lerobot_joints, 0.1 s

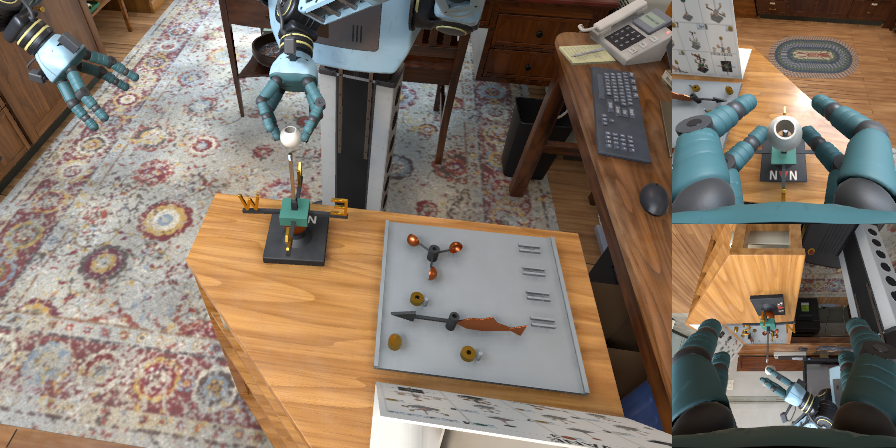R joints 117 77 -114 89 -44 94 1, 428 -333 1068, -14 63 -76, -98 -21 0, 112, tips 19 -66 131, 19 66 131, -19 66 131, -19 -66 131. L joints 127 5 -108 128 71 -98 -133, 407 24 1078, 81 23 -54, 28 -96 0, 50, tips 19 33 131, 19 -33 131, -19 -24 133, -19 25 133. Torso joints 695. Base. Camera 1004 319 1584, -62 -22 -75, -34 94 1
{"right_j1.pos": 117.3, "right_j2.pos": 77.1, "right_j3.pos": -113.6, "right_j4.pos": 88.5, "right_j5.pos": -44.1, "right_j6.pos": 93.6, "right_j7.pos": 0.6, "right_grip.pos": 100, "right_thumb_x.pos": 18.6, "right_thumb_y.pos": -65.9, "right_thumb_z.pos": 131.1, "right_index_x.pos": 18.6, "right_index_y.pos": 65.7, "right_index_z.pos": 131.2, "right_middle_x.pos": -18.6, "right_middle_y.pos": 65.8, "right_middle_z.pos": 131.2, "right_ring_x.pos": -18.6, "right_ring_y.pos": -65.8, "right_ring_z.pos": 131.2, "left_j1.pos": 127.1, "left_j2.pos": 4.8, "left_j3.pos": -107.8, "left_j4.pos": 128.2, "left_j5.pos": 71.2, "left_j6.pos": -98.2, "left_j7.pos": -133.3, "left_grip.pos": 44, "left_thumb_x.pos": 18.5, "left_thumb_y.pos": 32.8, "left_thumb_z.pos": 131.1, "left_index_x.pos": 18.6, "left_index_y.pos": -32.9, "left_index_z.pos": 131.2, "left_middle_x.pos": -18.6, "left_middle_y.pos": -23.6, "left_middle_z.pos": 132.8, "left_ring_x.pos": -18.6, "left_ring_y.pos": 25.5, "left_ring_z.pos": 133.2, "t1.pos": 695.1, "forward.pos": 0.0, "left.pos": 0.0, "turn_left.pos": 0.0}

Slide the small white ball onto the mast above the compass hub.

{"right_j1.pos": 117.3, "right_j2.pos": 77.0, "right_j3.pos": -113.6, "right_j4.pos": 88.5, "right_j5.pos": -44.1, "right_j6.pos": 93.5, "right_j7.pos": 0.7, "right_grip.pos": 100, "right_thumb_x.pos": 18.6, "right_thumb_y.pos": -65.8, "right_thumb_z.pos": 131.2, "right_index_x.pos": 18.6, "right_index_y.pos": 65.7, "right_index_z.pos": 131.2, "right_middle_x.pos": -18.6, "right_middle_y.pos": 65.7, "right_middle_z.pos": 131.2, "right_ring_x.pos": -18.6, "right_ring_y.pos": -65.7, "right_ring_z.pos": 131.2, "left_j1.pos": 126.5, "left_j2.pos": 6.0, "left_j3.pos": -109.3, "left_j4.pos": 127.3, "left_j5.pos": 69.6, "left_j6.pos": -96.5, "left_j7.pos": -134.7, "left_grip.pos": 44, "left_thumb_x.pos": 18.5, "left_thumb_y.pos": 32.9, "left_thumb_z.pos": 131.1, "left_index_x.pos": 18.6, "left_index_y.pos": -33.0, "left_index_z.pos": 131.2, "left_middle_x.pos": -18.6, "left_middle_y.pos": -12.9, "left_middle_z.pos": 130.3, "left_ring_x.pos": -18.6, "left_ring_y.pos": 14.9, "left_ring_z.pos": 131.1, "t1.pos": 695.1, "forward.pos": 0.0, "left.pos": 0.0, "turn_left.pos": 0.0}
